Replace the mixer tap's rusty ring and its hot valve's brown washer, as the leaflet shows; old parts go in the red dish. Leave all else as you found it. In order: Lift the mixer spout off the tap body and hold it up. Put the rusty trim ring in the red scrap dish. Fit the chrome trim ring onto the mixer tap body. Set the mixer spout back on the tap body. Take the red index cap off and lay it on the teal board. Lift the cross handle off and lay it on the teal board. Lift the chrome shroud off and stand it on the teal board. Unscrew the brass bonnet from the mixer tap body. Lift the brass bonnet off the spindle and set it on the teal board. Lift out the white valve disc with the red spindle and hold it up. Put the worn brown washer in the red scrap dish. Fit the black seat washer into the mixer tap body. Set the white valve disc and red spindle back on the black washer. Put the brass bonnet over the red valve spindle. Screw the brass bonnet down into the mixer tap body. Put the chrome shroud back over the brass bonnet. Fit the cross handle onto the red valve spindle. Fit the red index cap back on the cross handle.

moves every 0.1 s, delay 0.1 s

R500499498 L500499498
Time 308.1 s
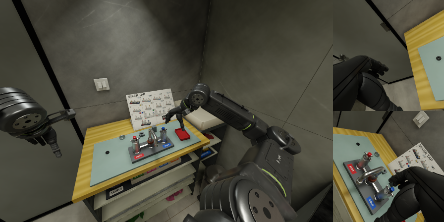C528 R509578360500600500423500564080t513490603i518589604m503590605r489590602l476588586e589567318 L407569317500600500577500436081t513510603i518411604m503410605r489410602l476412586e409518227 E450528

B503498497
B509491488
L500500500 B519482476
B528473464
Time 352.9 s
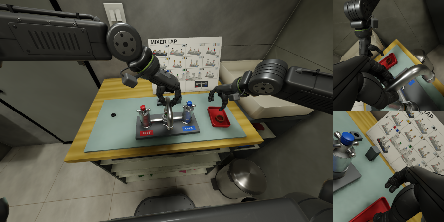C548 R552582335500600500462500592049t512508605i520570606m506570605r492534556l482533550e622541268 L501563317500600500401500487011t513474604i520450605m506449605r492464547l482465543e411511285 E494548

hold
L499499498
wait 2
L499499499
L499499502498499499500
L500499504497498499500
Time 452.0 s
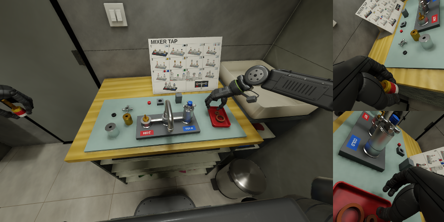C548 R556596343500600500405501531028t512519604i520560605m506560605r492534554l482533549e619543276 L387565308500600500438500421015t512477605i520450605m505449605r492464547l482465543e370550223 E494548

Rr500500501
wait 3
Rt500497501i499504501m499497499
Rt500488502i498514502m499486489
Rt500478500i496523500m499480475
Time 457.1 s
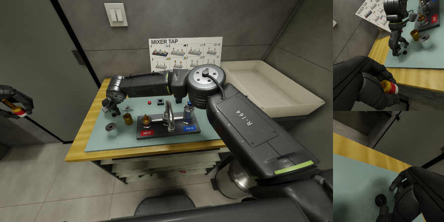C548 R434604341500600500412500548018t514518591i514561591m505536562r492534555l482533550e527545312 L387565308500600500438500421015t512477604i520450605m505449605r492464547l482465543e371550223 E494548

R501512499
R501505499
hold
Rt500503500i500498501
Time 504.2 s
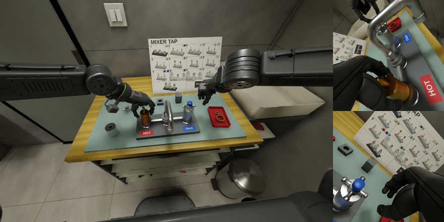C548 R536574333500600500491500600020t513523605i520556605m505556605r492534555l482533550e608519280 L477586325498600500413498451041t513487605i520434605m505434605r492466552l482467549e394525279 E494548

L501498499501435499500l501500501
L501498500502431499500r500500502
L501497501503435499500t500495500i500504500m500504500r500501502
L501498501503451499500i500505500m500505500
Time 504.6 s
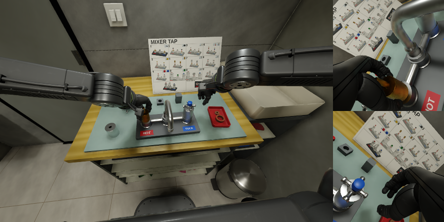C548 R536574333500600500491500600020t513523605i520556605m505556605r492534555l482533550e608519280 L477586324499600498467498406040t513487605i520434605m505434605r492466554l482467550e400516280 E494548

L501498500502472500500t500495500
L500499500501490500500t500495500i500505500m500505500
L499499499500509500500t500501500i500505500m500505500
L499500499500533500500t500501500m499500500e476510488
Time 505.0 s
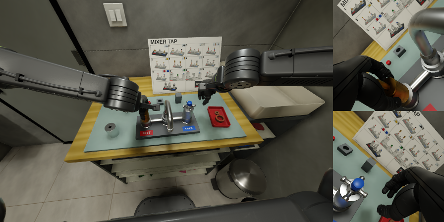C548 R536574333500600500491500600020t513523605i520556605m505556605r492534555l482533550e608519280 L477585325500600500499500400031t512483605i520440605m505439605r492467555l482467550e408513284 E494548

L499500499499553500500t500494499i499501500m500501499
L499500498500563500500t501487497i499503499m500503498r500499498l500500499
L499500498500566499500t501482496i499506498m500507498r500500497l500500498
L499499500501566498500i499508498e475536496
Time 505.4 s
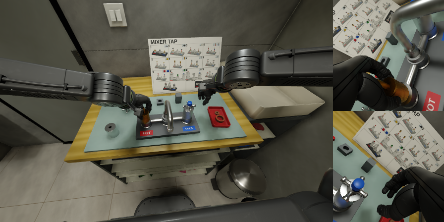C548 R536575333500600500491500600020t513523605i520556605m505556605r492534555l482533550e608519280 L477586324499600498447498415029t513481604i520439605m505439605r492466554l482467549e399516280 E494548

L500499500501565498500t501487497i499509498m500508498r500500498l501500498
L500499500501567498500r500500498l501500498
L500499500500570498500t500486497r500500498
L500499499500574498500r500500498l500500498
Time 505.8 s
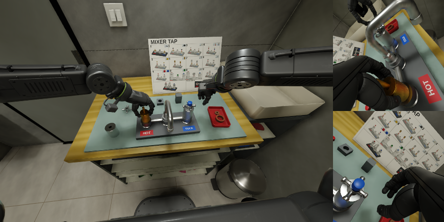C548 R536574333500600500491500600020t513523605i520556605m505556605r492534555l482533550e608519280 L477586325498600500404498471028t514481604i520440605m505440605r492466552l483467547e393528280 E494548

L500499499499575498500t499488497i499508498m500507498e531528535
L500499499499562497500t500494499i500503499m500503499
L500499499499542498500t500501500i500499500m500499500r500500501l500500501
L500499499499520499500t500501500
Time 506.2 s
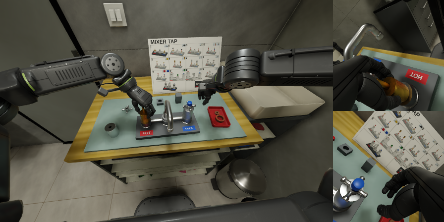C548 R536574333500600500491500600020t513523605i520556605m505556605r492534555l482533550e608519280 L477586325499600500411499545029t514481604i520439605m505440605r492466550l482467545e400539289 E494548

L500499498500504500500t500502500i500498500m500498500
L500499498500481500500t500502500i500498500m500498500e490493491
L500499498500458500500t500504500i500496500m500496500
L499499499500439500500i500498500e471478470
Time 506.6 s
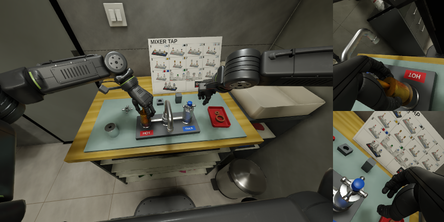C548 R536574333500600500491500600020t513523605i520556605m505556605r492534555l482533550e608519280 L477585324500600500411500545034t514484604i520437605m505437605r492467551l482467547e402539291 E494548

L499499499500430500500r500500501l501500501
L500498498501429499500t499502500i500499500r500500502l500500501e484458469
L501498498501432498500t499501500l500500502
L501498497501436498500r500500502l500500502
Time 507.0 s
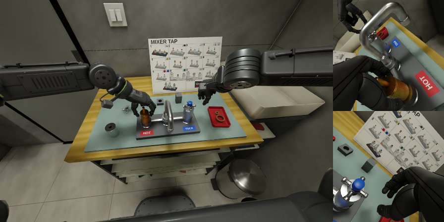C548 R537574333500600500491500600020t513523605i520556605m505556605r492534555l482533550e608519280 L477586325498600500404498472040t514487604i520435605m505435605r492467552l482467547e394530282 E494548

L501498497500437498500r500500502e514464493
L501498498501436498500l500500501
L501498500501432499500l500500501
L501498501502432499500t500497500i500503500m500503500r500500501
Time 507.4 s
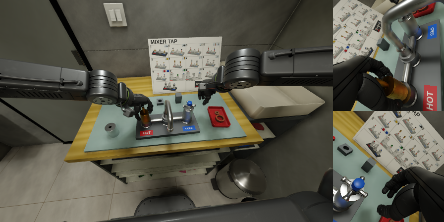C548 R536574333500600500491500600020t513523605i520556605m505556605r492534555l482533550e608519280 L477586324499600498445498417040t513487604i520434605m505434605r492467554l482467549e397517278 E494548

L501498501503446499500t500495500i500505500m500505500
L501498500502465500500e527489513
L500498500502485500500t500495500i500505500m500505500
L499499499500502500500t500496500i500505500m500505500
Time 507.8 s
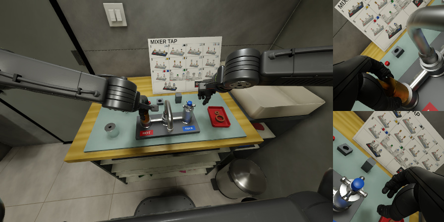C548 R536574333500600500491500600020t513523605i520556605m505556605r492534555l482533550e608519280 L477585324500600500498500400032t513484605i520439605m505439605r492467555l482467550e407513283 E494548

L499500499500526500500t500501500m500501500
L499500499500548500500t500496499i499501499m500501499e467515484
L499500498500561500500t500490498i499503499m500504498r500499498l500500499
L498500498500566500500t501484497i499506499m500507498r500500497l501500498
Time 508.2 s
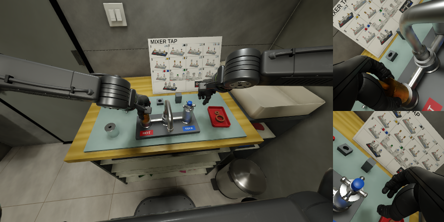C548 R536574333500600500491500600020t513523605i520556605m505556605r492534555l482533550e608519280 L477586324500600499469499405031t513483604i520440605m505440605r492467555l482467550e403514281 E494548

L499499499501566499500i499507499
L500499500501565498500i499509498m500508498r500500498l501500498
L500499501501566498500t500488497r500500498l501500498
L500499500500569498500r500500498
